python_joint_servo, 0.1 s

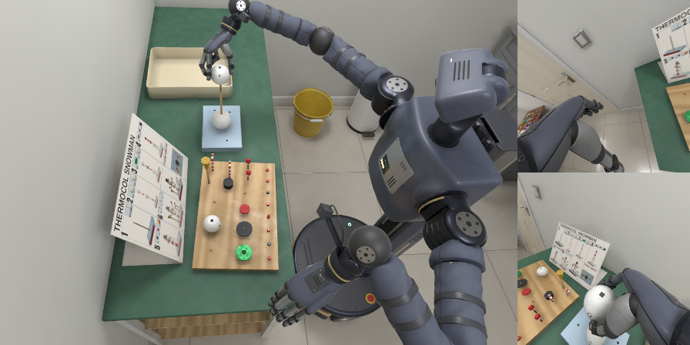R joints 83 64 -61 60 112 -80 -10, 593 -442 309, -12 47 -87, 97 26 0, 63, tips 15 9 124, 23 90 128, 6 84 125, -10 43 56, -22 41 51. L joints 95 68 -64 124 73 -105 70, 462 315 349, 0 0 -100, -92 -38 0, 96, tips 15 12 123, 21 -106 124, 4 -106 125, -13 -107 122, -28 -104 102. Torso joints 689. Base. Camera 619 469 1090, -12 -53 -84, -99 11 7
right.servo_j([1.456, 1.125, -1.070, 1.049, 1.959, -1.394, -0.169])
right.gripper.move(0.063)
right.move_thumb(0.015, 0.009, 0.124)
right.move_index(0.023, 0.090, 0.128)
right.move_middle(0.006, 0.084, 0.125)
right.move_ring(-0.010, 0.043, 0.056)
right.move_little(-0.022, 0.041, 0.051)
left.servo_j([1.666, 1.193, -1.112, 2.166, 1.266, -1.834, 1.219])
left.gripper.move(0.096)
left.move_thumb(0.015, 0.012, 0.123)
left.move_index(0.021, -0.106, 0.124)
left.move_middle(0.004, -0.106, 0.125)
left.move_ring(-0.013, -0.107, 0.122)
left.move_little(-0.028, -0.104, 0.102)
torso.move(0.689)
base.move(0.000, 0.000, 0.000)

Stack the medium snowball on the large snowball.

right.servo_j([1.450, 1.135, -1.103, 1.033, 1.983, -1.376, -0.205])
right.gripper.move(0.048)
right.move_thumb(0.015, 0.020, 0.124)
right.move_index(0.023, 0.093, 0.127)
right.move_middle(0.006, 0.073, 0.124)
right.move_ring(-0.010, 0.043, 0.055)
right.move_little(-0.021, 0.041, 0.051)
left.servo_j([1.661, 1.198, -1.113, 2.170, 1.263, -1.829, 1.220])
torso.move(0.691)
